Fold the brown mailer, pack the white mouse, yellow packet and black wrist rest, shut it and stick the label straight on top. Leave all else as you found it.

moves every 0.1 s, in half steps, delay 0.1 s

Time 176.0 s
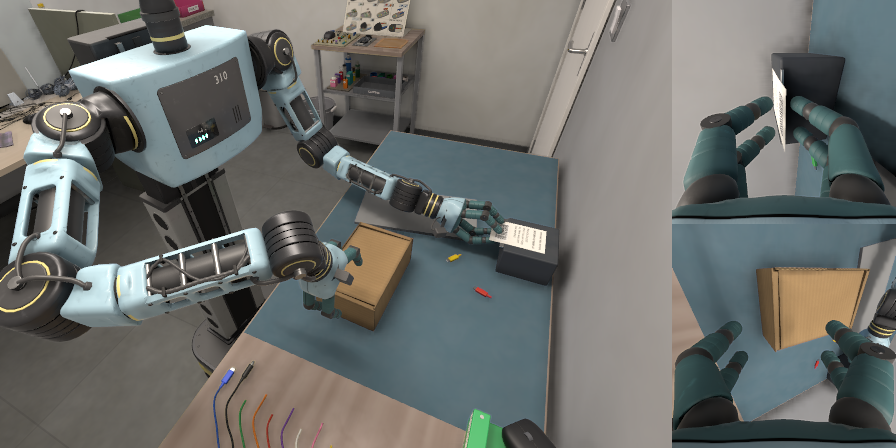C543 R495630351522588541542453578084t519450631i519550631m481550631r481450631e408587316 L586649401589518457484598508015t519513632i519482631m481483631r481518631e480632476

Lt500494500i500505500m500506500r500495500
Lt500494500i500505500m500506500r500495500
Li500505500m500506500r500495500
Li500505500m500506500r500495500
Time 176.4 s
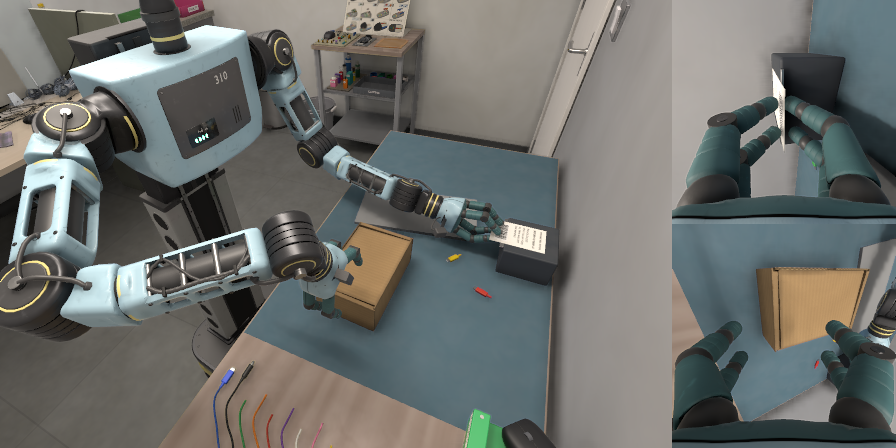C543 R495630351522588541542453578084t519450631i519550631m481550631r481450631e408587316 L586649401589518457484598508002t519506632i519487631m481490631r481513631e480632476

L501498502i500505500m500505500r500495500
Li500501499m500501499r500495500
Li500500499m500500499r500495500
Lt499495498i500506498m500507497r500497498
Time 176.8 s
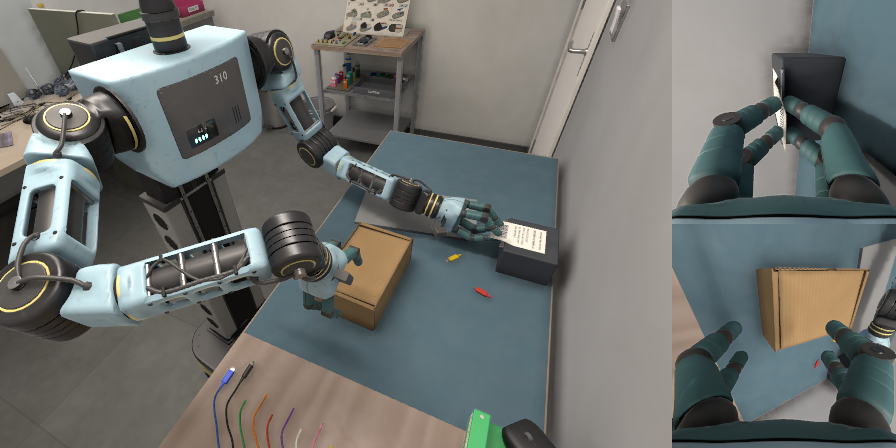C543 R495630351522588541542453578084t519450631i519550631m481550631r481450631e408587316 L586649401589518457484598508000t519506632i519490631m481492632r481507631e480632476

Lt499491496i500512495m500514494r500492496
Lt499488494i500518492m500520491r500487493
Lt500488494r500486492
L499492503i500515493
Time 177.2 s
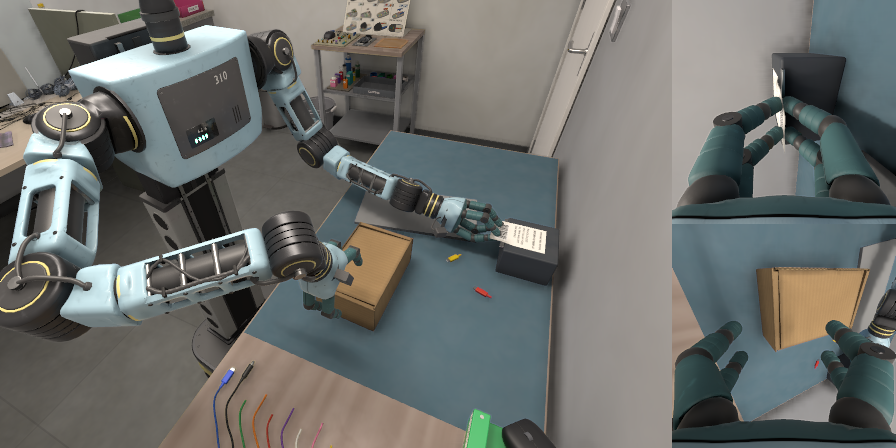C543 R495630351522588541542453578084t519450631i519550631m481550631r481450631e408587316 L586649401589518457484598508000t519504631i519492631m481494631r481506631e481632476

L499478504m500517491
L497454505502500506500
L494430506506500513500r500487493
L485414507509502522500i500515493
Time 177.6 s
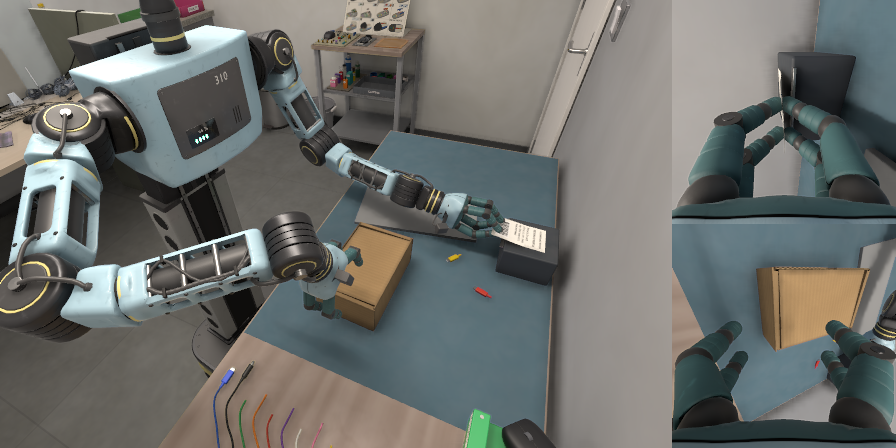C543 R496630351522588541542453578084t519450631i519550631m481550631r481450631e408588316 L586645401589519458483598509000t519504631i519492631m481495631r481506630e482632478

L477408506513508527500
L462416500514518525500
L443432493514532518500
L431454489510542511500
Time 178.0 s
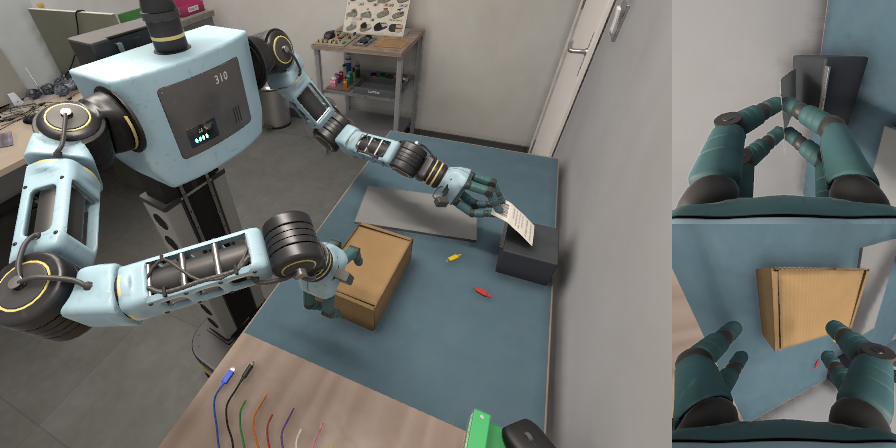C543 R496630351522588541542453578084t519450631i519550631m481550631r481450631e408587316 L582631402583534455471594516000t519504631i519492631m481495631r481506630e492626487

L424470487509548508500
L424482487506550504500
L426486486505550503500
L426490486504552501500
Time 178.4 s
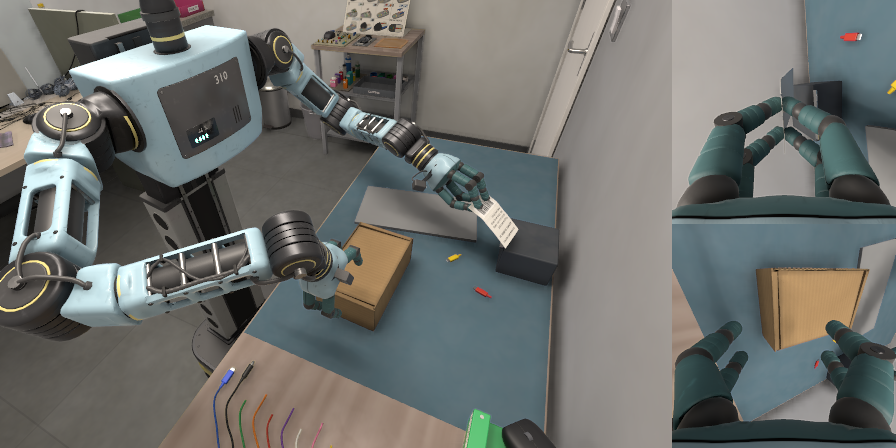C543 R495630351522588541542453578084t519450631i519550631m481550631r481450631e408587316 L570626399567540437472592529000t519504631i519492631m481495631r481506630e497619499

L428490486504552501500
L425490485505552503500
L427490484503552503500
L427490484503552503500
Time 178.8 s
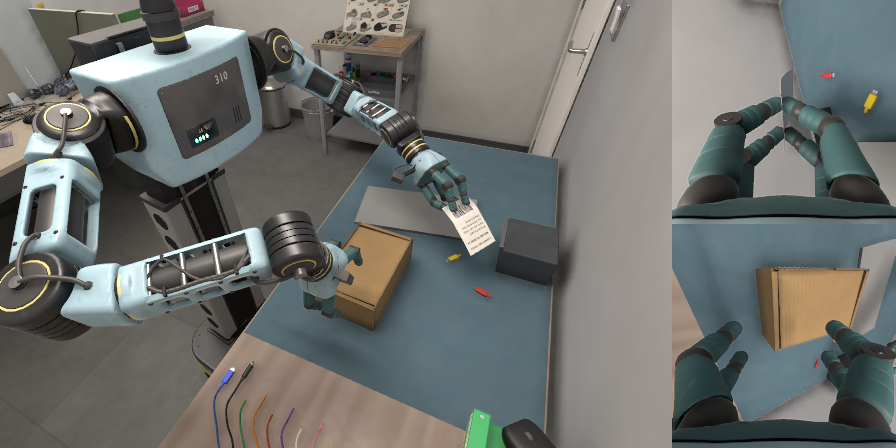C543 R496630351522588541542453578084t519450631i519550631m481550631r481450631e408588316 L559625397549542424480591538000t519504631i519492631m481495631r481506630e501610508

L428490486503550501500
L428492486503550501500
L428494486503550501500
L429496483504550501500i500516492m500516493
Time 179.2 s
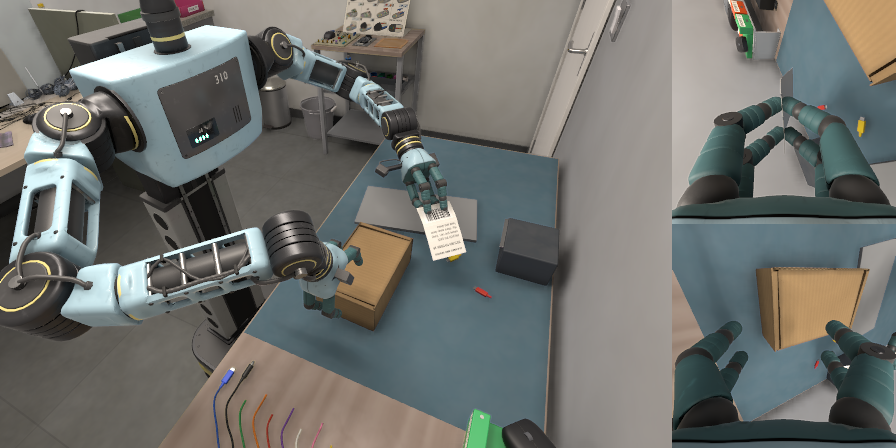C543 R496630351522588541542453578084t519450631i519550631m481550631r481450631e408588316 L545624393522545413492589544000t519504631i519492631m481495631r481506630e506601513

L429498483504550501500
L429498481503552501500
L427500482503552503500
L426500480503552503500
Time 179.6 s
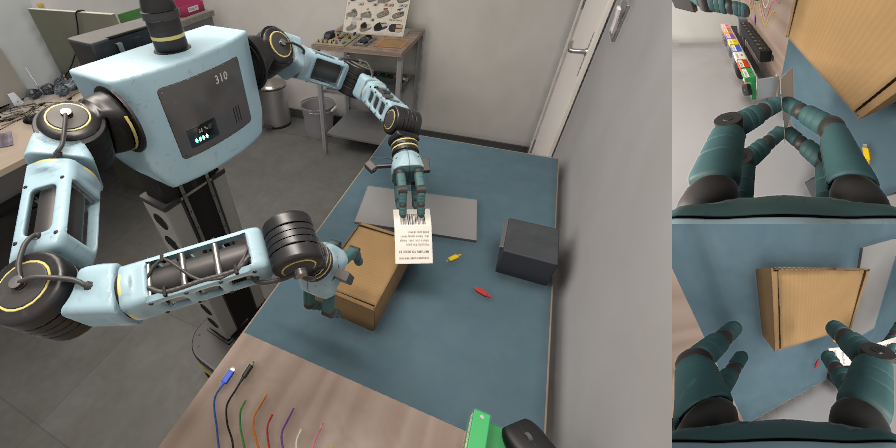C543 R496630351522588541542453578084t519450631i519550631m481550631r481450631e408587316 L532624390496547412505588547000t519504631i519492631m481495631r481507630e508598512

L426500480504552501500
L426502480504550501500
L426502480504550501500
L438502485503542501500
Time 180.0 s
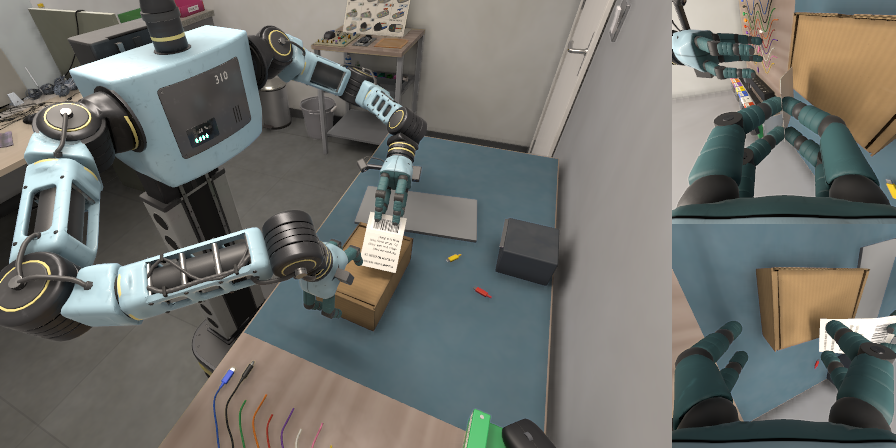C543 R496630351522588541542453578084t519450631i519550631m481550631r481450631e408587316 L520624387471549418518587546000t519504631i519492631m481495631r481507630e510601505

hold
hold
hold
L496498501
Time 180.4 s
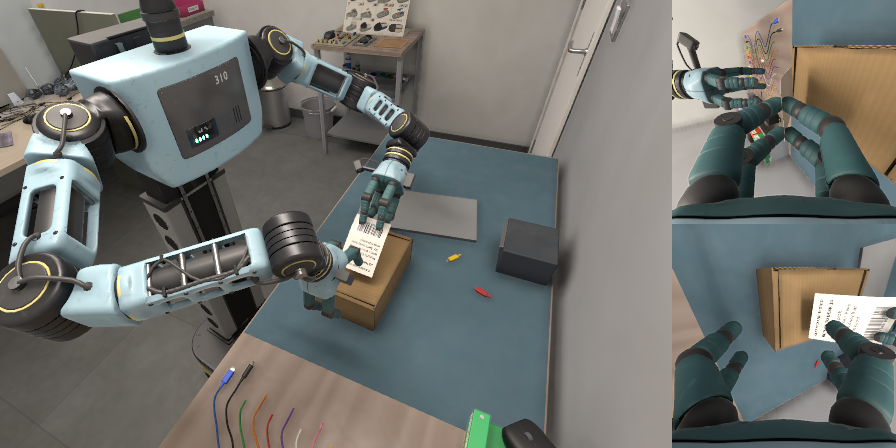C543 R496630351522588541542453578084t519450631i519550631m481550631r481450631e408587316 L513625385459550424524587544000t519504631i519492631m481495631r481507630e511604500

hold
R499502503 L498500501500502500500
R501522508502500499500 L499514498498504494500
R502546514506500498500 L501528496494506489500
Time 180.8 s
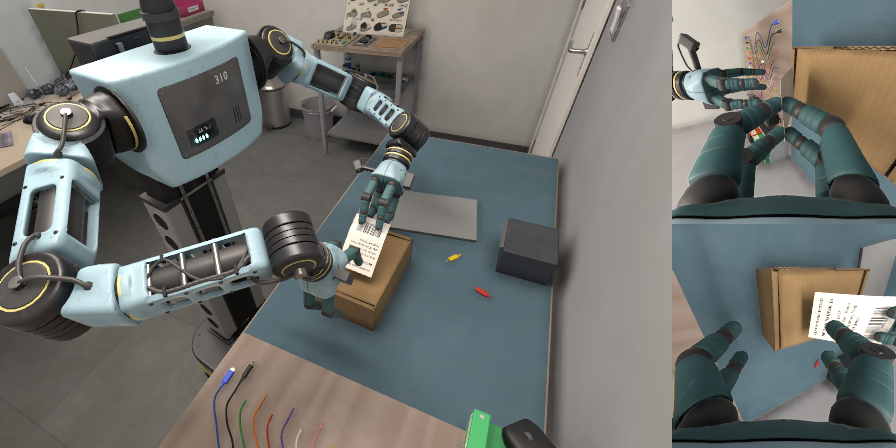C543 R496630351522588541542453578084t519450631i519550631m481550631r481450631e408588316 L513625385458550424524587543000t519504631i519492631m481495631r481507630e511604500

R504564520507500496500 L501536497
R507568521 L502538499498502492500
R509564527505502496500 L502538508
R512556530 L504540513501500497500e496504506
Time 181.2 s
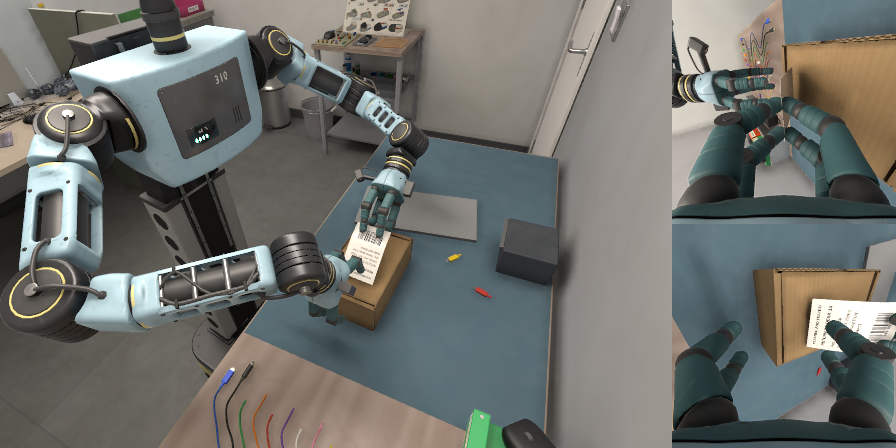C543 R497641354524587544541450576084t519450631i519550631m481550631r481450631e408592317 L514631385459550424530586541000t519504631i519492631m481495631r481507630e510606499

R513548534 L506540519503500497500
R515542533 L508540518505500496500
R513538527 L509540520507500496500
R509534520 L508538518509500495500i499517491m499515492r499486494
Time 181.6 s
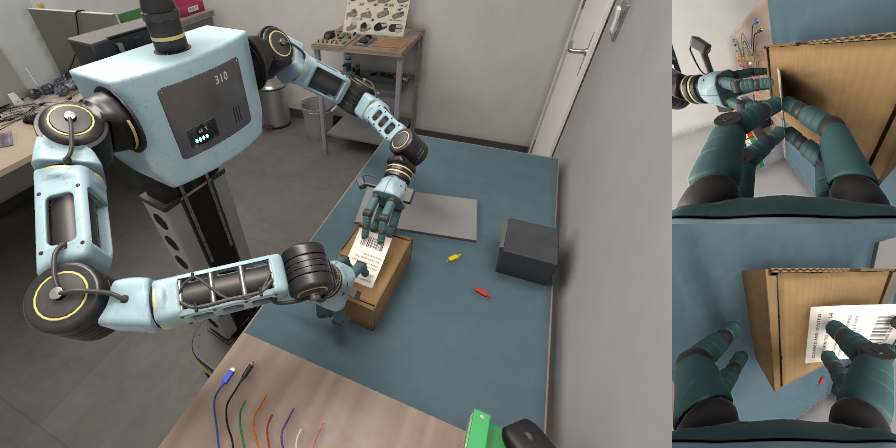C543 R499649359524586545542449575084t519450631i519550631m481550631r481450631e410596320 L515637387460552425531585542000t519504631i519492631m481495631r481507630e509606500

R504530513 L504526513507500496500
R500528506 L502514508
R499522503
Rm500498501
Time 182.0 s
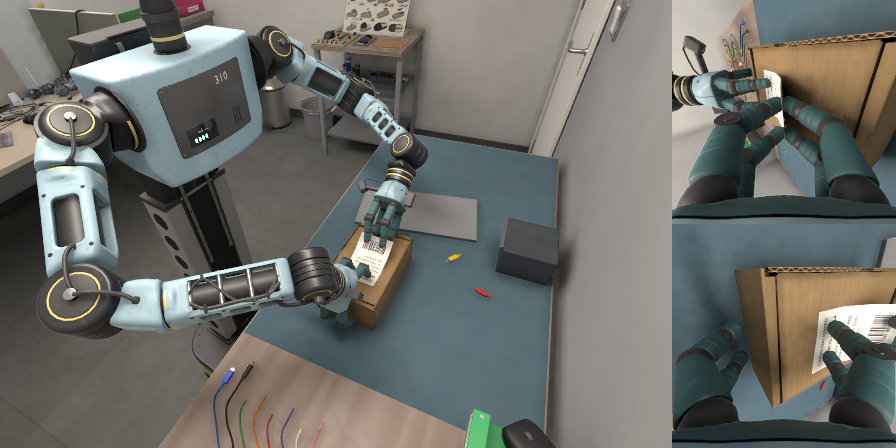C543 R500653361525585546541448575086t519450631i519552630m481553630r481450631e412598322 L516642389461555427533583545000t519504631i519493631m481495631r481506630e509606501

Ri500496501m500495501
Rm500494502 L500500500
Ri500494502m500493502
Ri500493502m500492502
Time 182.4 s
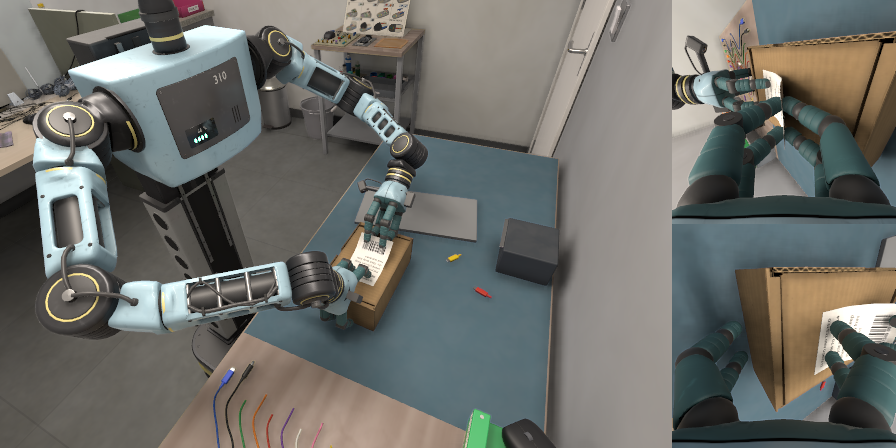C543 R500654361526585547541447574088t519450631i519554630m481555630r481450631e411599322 L516642390461556427533583545000t519504631i519493631m481495631r481506630e509606501

Rm500491502
Ri500492502m500490503 Lt500492496i499513494m499512494r499490496
Ri500492502m500490503 L500500500504500499500t500497499i500504498m500504498r500497499
Ri500491502m500489503 L497500499506500498500t500501500i500499500m500499500r500501500
Ri500491502m500489502 L497500499511500496500t500503500i500497500m500497500r500503500
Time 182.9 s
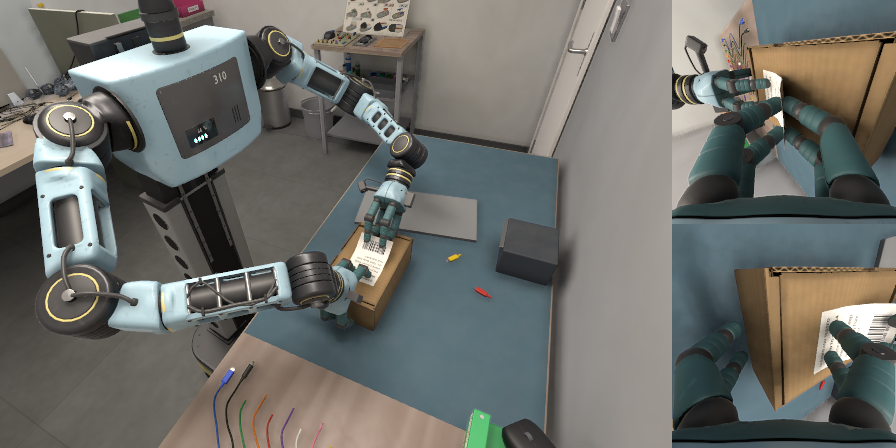C543 R500653361527584547540446574087t519450631i519553631m481554630r481450631e411599322 L516642389461556427533583546000t519504631i519492631m481495632r481506631e509606501

Ri500491502m500488502 L497500497515498495500t500505500i500495500m500495500r500505500
Ri500491501 L496500495524498490500t500515499i500483500m500483499r500519500
Ri500490501m500487502 L496500493534498487500t500519499i500487501r500522500
L496500493541496482500t500520498i500491500r500522499
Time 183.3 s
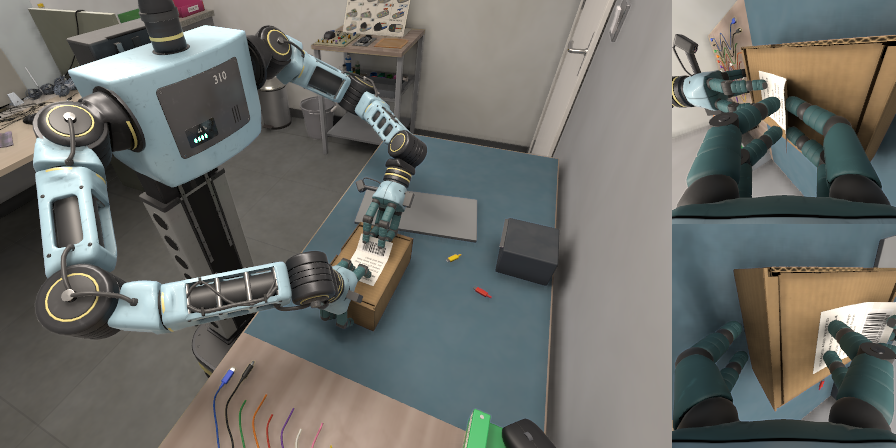C543 R500653361527584547540446574086t519450631i519552631m481553631r481450631e411599322 L516642389464563431535577552008t519511631i519486631m481489632r481512630e511605499

Ri500490501m500487502 L496498493542496482500t500514498m500495500r500516499
Rm500486502 L496500495544496481500r500514500
Ri500489501m500485502 L499504496544496481500t500501501i500505499m500504499r500501501
Ri500488501m500484502 L499504498544496479500t500493500i500511497m500510497r500492500
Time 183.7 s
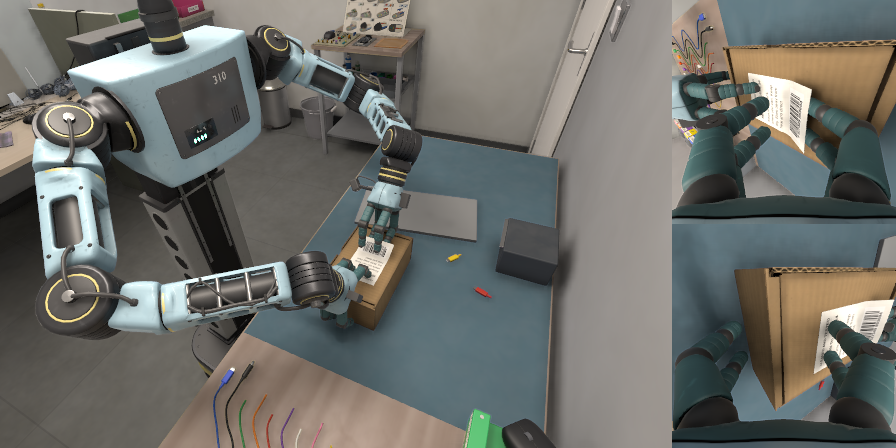C543 R501653361527584547540446574086t519450631i519552631m481553631r481450631e411599322 L514642387472580447541560569033t519527629i519477631m481477631r481527629e515602491

L497504497544498479500t500488499i500516495m500516495r500485498
Ri500488501m500483501 L496502493541498478500t500489498i500514495m500514495r500485497
Ri500488501 L494504489541500478500i500509497m500509497r500490498
Rm500483501 L494506489541500476500t500497500i500502500m500502500r500497500
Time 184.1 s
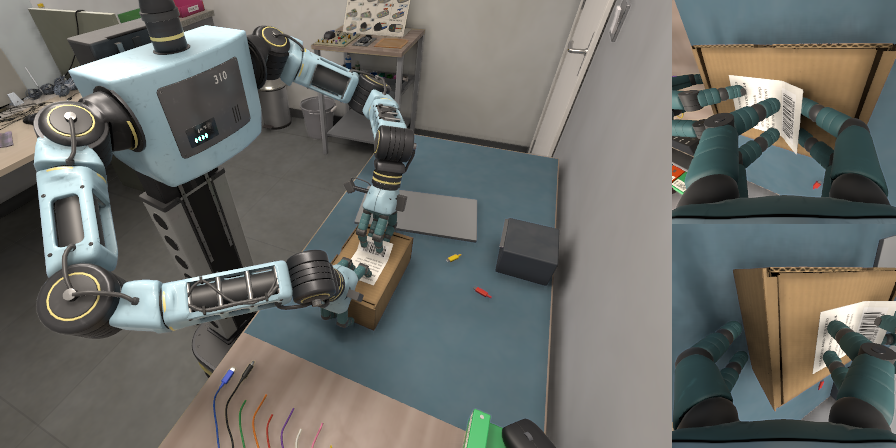C543 R501653361527584547540446574085t519450631i519551631m481552631r481450631e411599322 L515643387483594469545535582010t519517629i519491627m481490627r481516628e518598480

Ri500488502 L494508489541500478500t500501502i500497503m500497503r500503503
Rm500483502 L494508487541500478500t500502502i500495503m500495503r500505503
L492510488541500478500t500502502i500495503
L492510488541500476500m500497502
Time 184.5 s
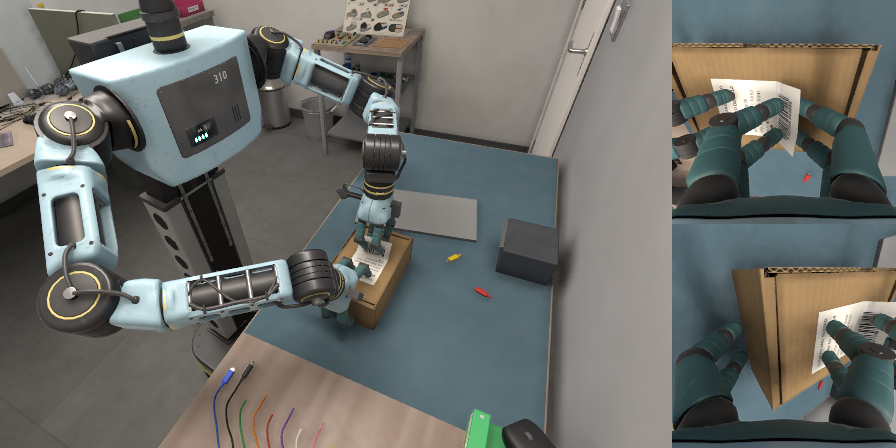C543 R501653362527584547540446574084t519450631i519550631m481551631r481450631e411599322 L514643387496600492548509587009t519517629i519491628m481490628r481515629e519595467

L494510489539500479500i500497502m500497502r500501501
L497508497529500484500t500499500i500497501m500497501
L501506504e497486478
Ri500488501m500482501 L506506513t500499500m500498500e505490503
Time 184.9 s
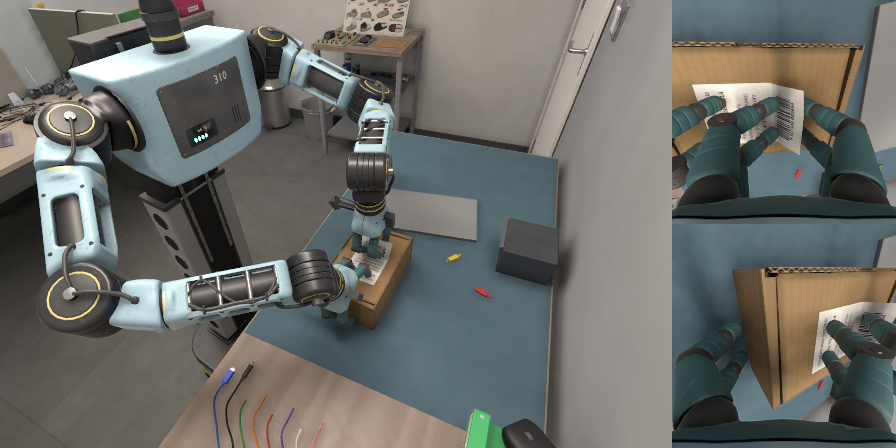C543 R501653361527584547540446574084t519450631i519551631m481551631r481450631e411599322 L514644386508599515547483587015t519519631i519488630m481487630r481520631e516592454

L508504518i500499500r500499500e508496516
Ri500487501m500481501 L513502525i500499500
L517502532m500499501
Rm500480501 L522502541
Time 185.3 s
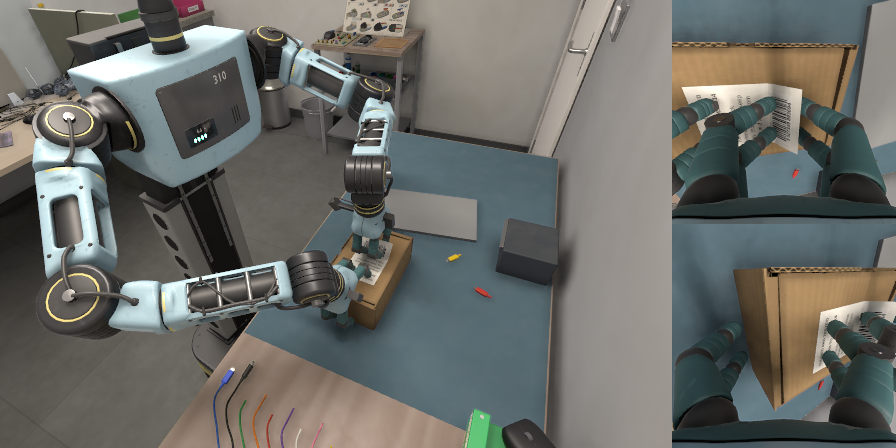C543 R501653361527584547540446574085t519450631i519551631m481552631r481450631e411599322 L515644388510598516547481586016t519516630i519484631m481484630r481516630e517591455

Ri500485501m500479501 L524506542
Rm500478501 L525510544r500501500
Ri500485501 L524512541t500505501i500494500m500508498r500504501
Ri500485501m500477501 L519514534t500505500m500515497
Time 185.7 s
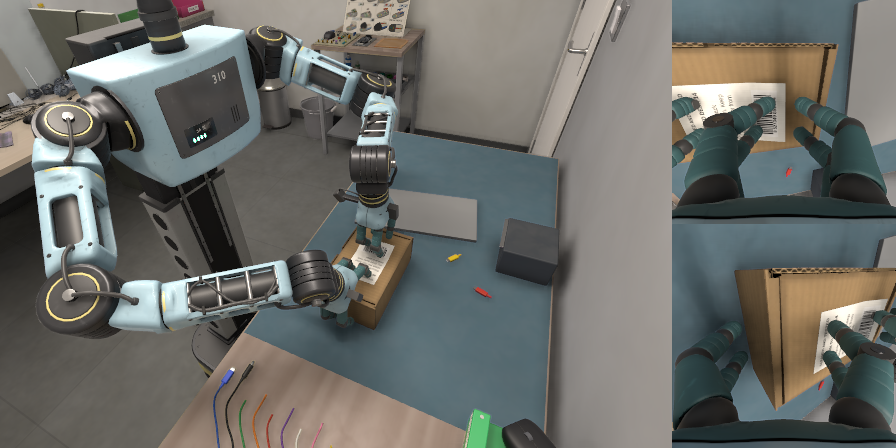C543 R501653361527584547540446574085t519450631i519552631m481553631r481450631e412599322 L518643393510599514548483586018t519518631i519484631m481465633r481519631e519591461

Ri500485501 Lt500504500m500510497
Ri500485501 L502508508r500502500
Rm500478501
Lm500499500
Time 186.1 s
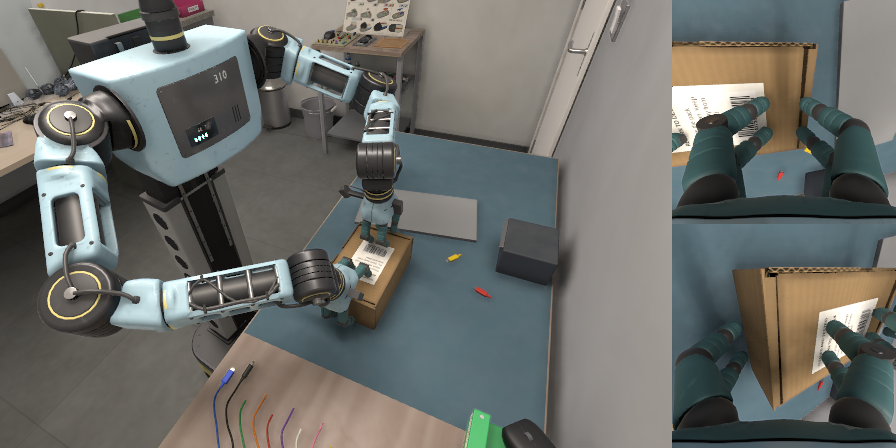C543 R501653362527584547540446574084t519450631i519550631m481551631r481450631e412599322 L520644397509598516547482586029t519523631i519478631m481480630r481522631e520591464

Lm500496501
R494500496 L499490503t500512500i500486500m500484501r500512500
R491476492m500477501 L500464506t500520500i500474500m500476501r500520500e510474505
R479450482 L503438522i500474499m500473500e519452519
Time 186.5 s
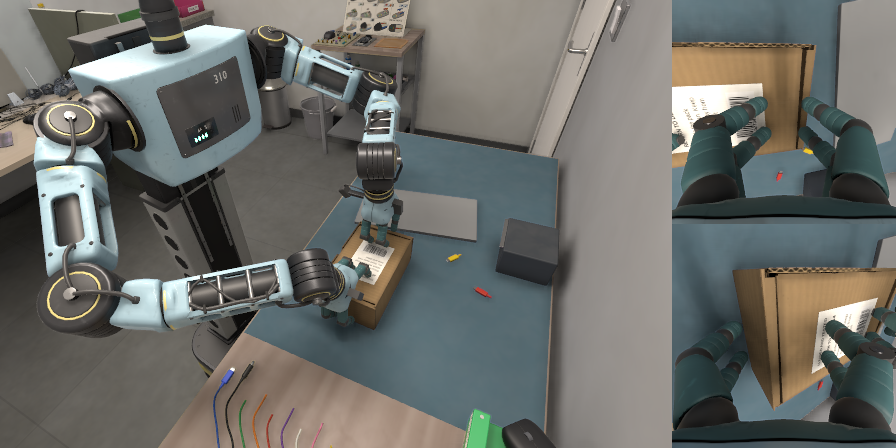C543 R501653362526584547541446574081t519450631i519548631m481549631r481450631e411599322 L520644397509598517547481586040t519529631i519472631m481474631r481528631e520591464

R459430465i500491500m500483500 L507422548i500488500m500485500e527432544
R442418452i500505500m500495500 L509418573i500498500m500495500e527424569
R434414446i500511499m500514499 L512416587i500503500m500501500e521424577
R433414442i500512499m500518499 L514416592e514424586
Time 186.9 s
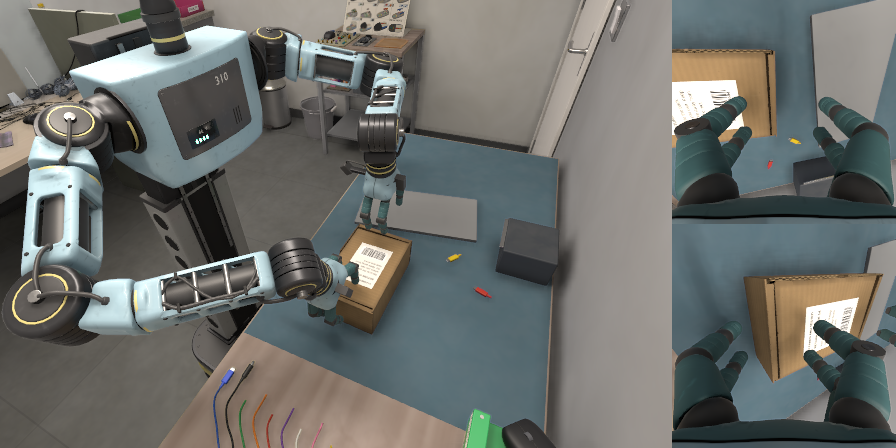C543 R494642355525586545542448575073t519450631i519540632m481531632r481450631e406594318 L522631405510598516547481586071t519543631i519455631m481455631r481542631e524582471

R432416440m500517499 L515418592e505432587
R443432449 L512434576
R462456468i500502500 L505458549
hold
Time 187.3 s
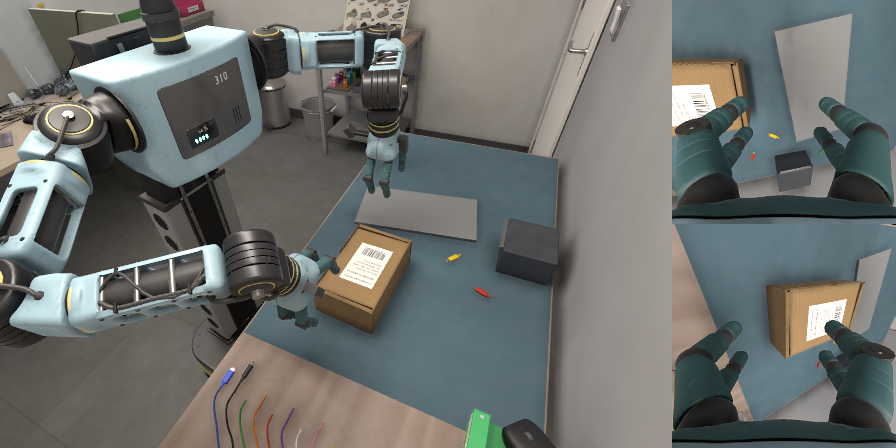C543 R484629346525586545542449575083t519450631i519549631m481549631r481450631e395587314 L524619419510598516547481586070t519543631i519457631m481456631r481542631e525570485

L501494508
hold
hold
hold
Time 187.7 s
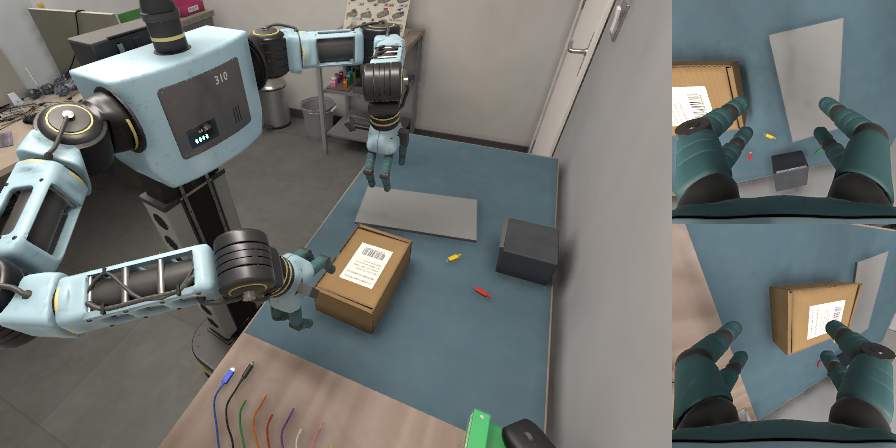C543 R483628345525586545542449575084t519450631i519550631m481550631r481450631e393586313 L524617420509598517547481586070t519543631i519457631m481457631r481542631e525569487

hold
hold
hold
hold
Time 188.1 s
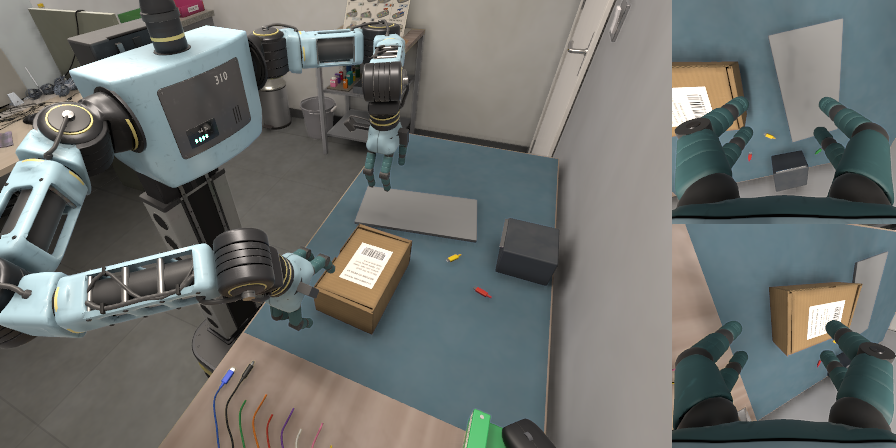C543 R483628345525586545542449575084t519450631i519550631m481550631r481450631e393586313 L524617420509598517547481586070t519543631i519457631m481457631r481542631e525569487

hold
hold
hold
hold
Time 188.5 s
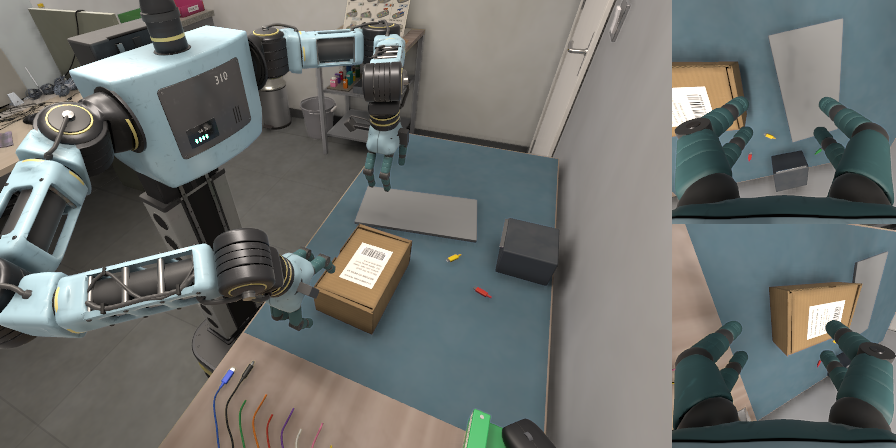C543 R483628345525586545542449575084t519450631i519550631m481550631r481450631e393586313 L524617420509598517547481586070t519543631i519457631m481457631r481542631e525569487

done
